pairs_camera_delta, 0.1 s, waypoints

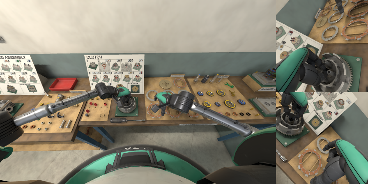R 124 85 544, 1 63 78, -28 -75 60, 59, tips 15 -4 125, 15 97 125, 6 44 74, -10 40 66, -21 39 60. L -79 59 630, 3 60 80, -70 58 -42, 0, tips 16 -37 123, 17 -54 123, 6 -45 63, -11 -43 56, -22 -42 51. Base. Head -3 51. Camera 595, 0 -62 -78

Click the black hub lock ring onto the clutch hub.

R: position x=+0 y=+1 z=+0 grip=+1 thumb thumb_x=+0 thumb_y=+0 thumb_z=+0 index index_x=+1 index_y=+1 index_z=+0 middle middle_x=+0 middle_y=+0 middle_z=+1 ring ring_x=+0 ring_y=+0 ring_z=+0 little little_x=+0 little_y=+0 little_z=+0 | L: position x=+0 y=+2 z=+3 rotation rx=-0.3 ry=-0.3 rz=-0.5 thumb thumb_x=+1 thumb_y=-9 thumb_z=-3 index index_x=+1 index_y=+8 index_z=-3 middle middle_x=+0 middle_y=+0 middle_z=+0 ring ring_x=+1 ring_y=+1 ring_z=+1 little little_x=+1 little_y=+0 little_z=+1 | base forward=+0 left=+0 turn_left=+0.0 | head pan=-0.1 tilt=-0.1
